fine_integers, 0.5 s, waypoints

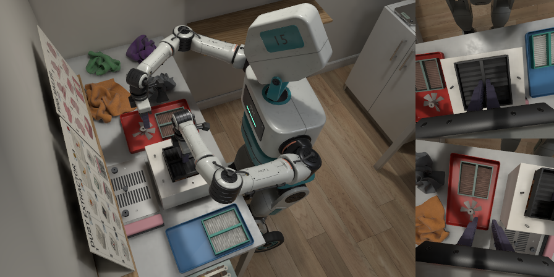R 526 -199 174, 0 0 -100, -9 100 0, 41. L 404 0 150, 0 0 -100, -9 100 0, 9. Base. Camera 541 709 1386, -17 -52 -84, -96 26 3
52601,-19890,17383,1419,-31368,-17,4093,40437,25,14951,1436,-31334,-21,914,0,0,0

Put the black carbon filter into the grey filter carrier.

52592,-19892,17389,1415,-31365,-19,4093,40452,89,14084,1427,-31332,-31,0,-1,-4,-2
